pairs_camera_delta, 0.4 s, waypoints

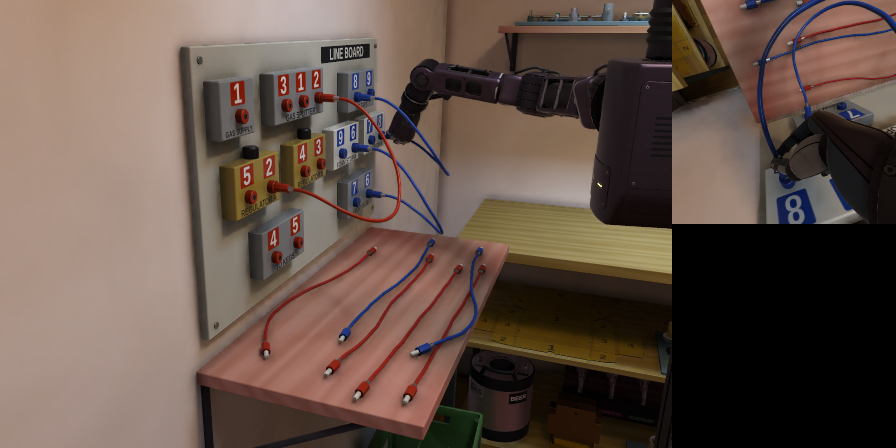R 161 -225 1609, -25 14 96, -19 96 -19, 0, tips 13 32 104, 14 47 106, 6 37 56, -8 34 50, -18 33 46. Base. Camera 547, 0 -95 -30

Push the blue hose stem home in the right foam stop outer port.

position x=-16 y=-1 z=+6 rotation rx=+0.1 ry=-0.2 rz=+0.1 thumb thumb_x=+2 thumb_y=+25 thumb_z=-12 index index_x=+5 index_y=-27 index_z=-14 middle middle_x=+0 middle_y=+1 middle_z=-3 ring ring_x=+0 ring_y=+1 ring_z=-3 little little_x=+0 little_y=+1 little_z=-2 | base forward=+0 left=+0 turn_left=-0.1
